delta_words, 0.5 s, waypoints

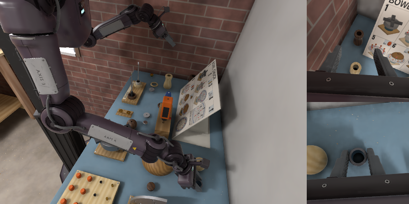R 226 651 251, 60 79 -15, -24 0 -97, 34. L 132 360 911, 74 67 8, 11 0 -99, 60. Base. Camera 680, 5 67 74, 100 -8 0

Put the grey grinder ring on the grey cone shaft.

R up 14 away 1 tipaway 0 close 6 L left 1 tipaway 0 B499500500
